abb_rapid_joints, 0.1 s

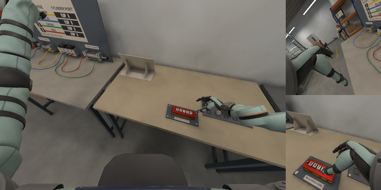R joints 20 104 -47 133 21 -23 135, 395 -303 992, 19 58 -79, 95 -30 1, 40, tips 13 3 105, 13 76 106, 5 36 61. L joints 77 50 -13 46 31 -116 105, 614 579 1231, 19 29 -94, -6 -95 -31, 81, tips 13 10 103, 18 -89 104, 3 -89 105. Torso joints 304. Base. Head 0 47. Camera 107 0 1428, 64 0 -77, 0 -100 0
T_ROB_R: MoveAbsJ [20.0,103.6,-46.8,133.1,20.7,-23.3,135.1], vmax, fine, tool0;
T_ROB_R: g_MoveTo 40.5;
T_ROB_R: Set_thumb [13.3,3.1,104.9];
T_ROB_R: Set_index [12.8,75.8,105.9];
T_ROB_R: Set_middle [5.3,36.5,61.3];
T_ROB_L: MoveAbsJ [77.0,49.9,-13.2,45.6,30.8,-115.7,104.6], vmax, fine, tool0;
T_ROB_L: g_MoveTo 80.6;
T_ROB_L: Set_thumb [12.7,10.3,103.3];
T_ROB_L: Set_index [17.8,-89.0,104.3];
T_ROB_L: Set_middle [3.4,-89.5,105.3];
Set_torso [303.8];
Set_base [0.0,0.0,0.0];
Set_head [0.1,46.5];

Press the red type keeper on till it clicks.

T_ROB_R: MoveAbsJ [17.8,115.0,-47.0,132.2,8.8,-12.6,145.5], vmax, fine, tool0;
T_ROB_R: g_MoveTo 50.4;
T_ROB_R: Set_thumb [12.5,-3.8,104.4];
T_ROB_R: Set_index [12.9,82.0,105.4];
T_ROB_R: Set_middle [5.3,36.5,61.9];
T_ROB_L: MoveAbsJ [77.1,49.9,-13.2,45.4,30.7,-115.5,104.5], vmax, fine, tool0;
T_ROB_L: Set_thumb [12.7,10.2,103.3];
T_ROB_L: Set_middle [3.4,-89.4,105.3];
Set_base [0.0,0.2,0.0];
